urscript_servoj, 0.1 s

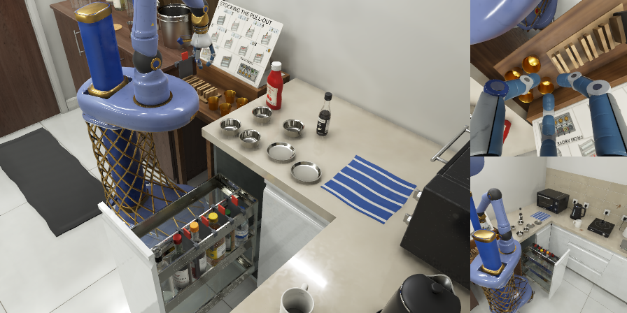R joints -72 2 3 136 -1 42 -20, 138 282 611, 1 0 -100, -11 99 0, 28, tips 0 -22 147, 18 11 146, -19 11 146. Torso joints 580. Base. Camera 980 -1163 1480, -33 69 -65, 90 43 1
servoj([-1.2539, 0.0368, 0.0578, 2.3724, -0.0232, 0.7321, -0.3530])
rq_move(206)
set_thumb([0.000, -0.022, 0.147])
set_index([0.018, 0.011, 0.146])
set_middle([-0.019, 0.011, 0.146])
set_torso([0.580])
set_base([0.000, 0.000, 0.0000])

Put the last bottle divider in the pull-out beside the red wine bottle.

servoj([-1.3374, 0.0851, 0.1368, 2.2944, -0.0191, 0.7617, -0.2119])
rq_move(205)
set_index([0.019, 0.011, 0.146])
set_base([0.000, 0.000, 0.0002])
